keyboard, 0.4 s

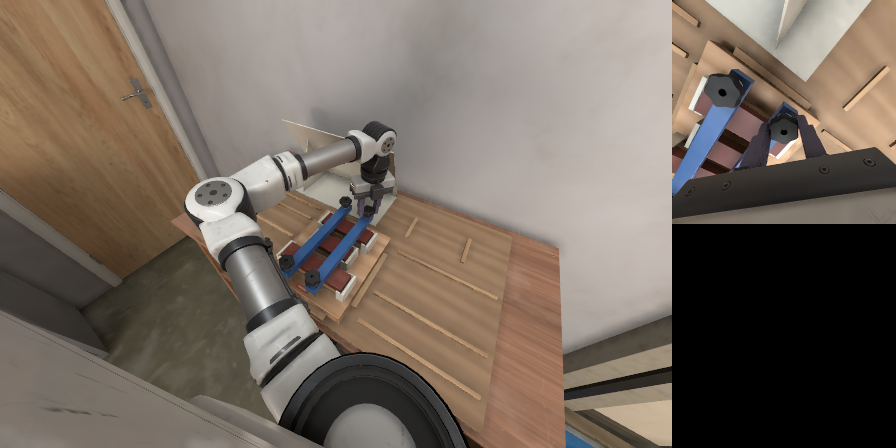R 97 460 498, 0 100 0, 96 0 28, 37. Base. Camera 590, 0 72 69, 100 0 0

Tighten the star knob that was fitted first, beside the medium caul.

> e6 x9
